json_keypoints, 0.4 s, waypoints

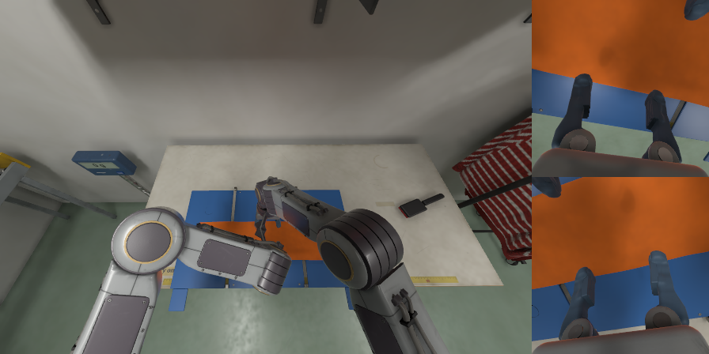R 395 -8 943, -24 1 -97, 0 100 1, 60. L 300 -7 941, 24 0 -97, 0 -100 0, 59. Base. Head 0 60. Camera 227 0 1558, 50 0 -87, -1 -100 0
{"right": {"points": [423.7, -8.6, 1059.7, 395.1, -47.6, 942.8, 395.2, 32.2, 943.4]}, "left": {"points": [271.6, -6.8, 1057.2, 299.8, -46.4, 940.5, 300.1, 33.0, 940.7]}, "base": [0.0, 0.0, 0.000], "head": [-0.006, 1.047]}

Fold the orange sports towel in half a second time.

{"right": {"points": [423.6, -7.4, 999.4, 394.3, -47.3, 883.1, 394.4, 32.5, 883.1]}, "left": {"points": [273.3, -6.8, 997.9, 302.9, -46.2, 881.5, 302.5, 33.2, 881.6]}, "base": [0.0, -0.3, 0.000], "head": [0.000, 1.047]}
